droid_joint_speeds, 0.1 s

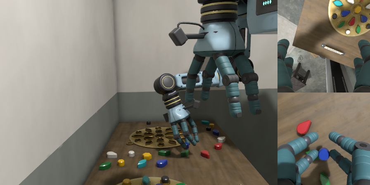R joints -15 6 4 102 26 -104 -42, 272 -216 68, -27 32 -91, 76 65 1, 17, tips 19 -17 131, 19 16 131, -19 18 132, -19 -18 132. L joints 73 43 -83 110 -103 90 -24, 431 138 289, 0 0 -100, 0 -100 0, 112, tips 19 66 131, 19 -66 131, -19 -66 131, -19 66 131. Torso joints 871. Base. Camera 702 488 374, -33 -93 -15, -94 33 -4

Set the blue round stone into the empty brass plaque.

[0.41, 0.14, 0.53, -0.51, 0.11, -0.10, 0.02, 0.85, 0.000, 0.000, 0.000, 0.000, 0.000, 0.000, 0.000, 0.000, 0.000, 0.000, 0.013, -0.001, 0.00, 0.01, 0.00, 0.00, 0.00, 0.00, 0.00, 0.00, 0.000, 0.000, 0.000, 0.000, 0.000, 0.000, 0.000, 0.000, 0.000, 0.000, 0.000, 0.000, 0.000, 0.000, 0.000, 0.00]
